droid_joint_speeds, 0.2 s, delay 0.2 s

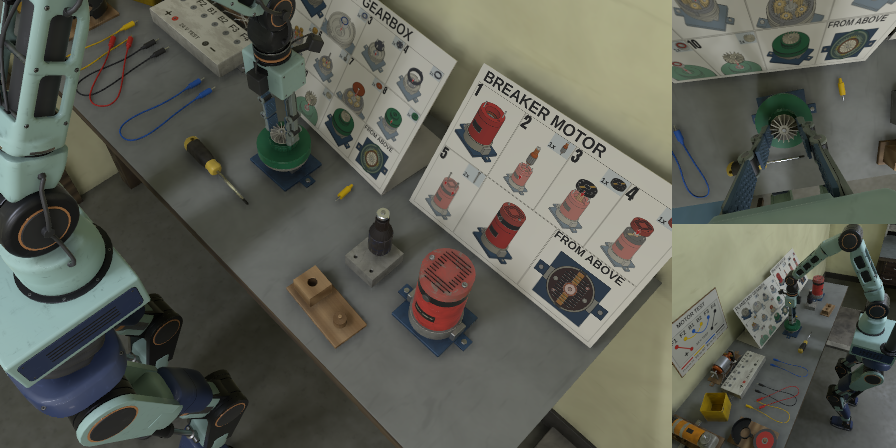R joints -3 26 0 111 0 43 -1, 484 27 110, 1 0 -100, 8 -100 0, 43. Torso joints 389. Base. Camera 16 -643 1005, 37 41 -84, 74 -67 0

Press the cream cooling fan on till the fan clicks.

[0.00, 0.00, 0.00, 0.00, 0.00, 0.00, 0.00, 0.59, 0.000, 0.000, 0.000, 0.00]
